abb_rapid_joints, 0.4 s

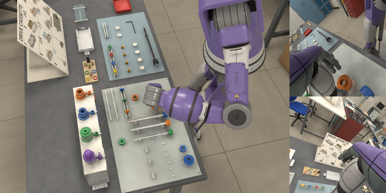R joints 119 24 -78 123 -100 102 -84, 355 3 480, 0 0 -100, 100 0 0, 96, tips 15 -12 123, 21 106 124, 4 106 125, -13 107 122. L joints -13 35 1 115 68 -79 -75, 222 214 52, 0 0 -100, -9 100 0, 49, tips 16 -15 124, 24 -79 125, 6 -79 125, -10 -40 66. Torso joints 533. Base. Camera 191 944 1141, 6 -57 -82, -99 -11 0
T_ROB_R: MoveAbsJ [119.5,24.4,-77.9,123.1,-100.0,102.3,-84.1], vmax, fine, tool0;
T_ROB_R: g_MoveTo 96.0;
T_ROB_R: Set_thumb [14.9,-12.1,123.1];
T_ROB_R: Set_index [21.1,105.6,124.2];
T_ROB_R: Set_middle [3.9,106.3,125.3];
T_ROB_R: Set_ring [-12.5,106.7,121.6];
T_ROB_L: MoveAbsJ [-12.6,34.8,0.9,115.0,68.1,-78.7,-75.4], vmax, fine, tool0;
T_ROB_L: g_MoveTo 49.2;
T_ROB_L: Set_thumb [15.6,-14.6,124.5];
T_ROB_L: Set_index [24.0,-79.1,125.3];
T_ROB_L: Set_middle [6.0,-78.7,125.0];
T_ROB_L: Set_ring [-9.8,-40.2,65.8];
Set_torso [532.8];
Set_base [0.0,0.0,0.0];

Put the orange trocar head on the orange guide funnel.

T_ROB_L: MoveAbsJ [-12.5,34.5,0.5,113.8,68.0,-78.1,-76.4], vmax, fine, tool0;
T_ROB_L: g_MoveTo 49.6;
T_ROB_L: Set_thumb [15.4,-14.5,124.4];
T_ROB_L: Set_middle [6.1,-79.4,124.9];
T_ROB_L: Set_ring [-9.8,-39.9,65.6];
Set_base [-0.1,-0.1,0.0];
